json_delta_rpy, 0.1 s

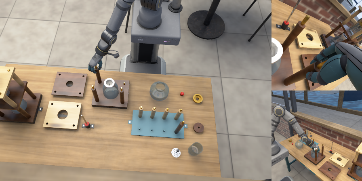R 392 -275 180, 4 -1 -100, 64 -77 3, 16, tips 13 23 105, 18 52 106, 3 52 105. Base. Camera 1012 -47 1206, -45 0 -90, -6 100 3

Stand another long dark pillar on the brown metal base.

{"arm": {"position": {"x": 0.2, "y": -0.3, "z": -2.3}, "grip": 0.01}}
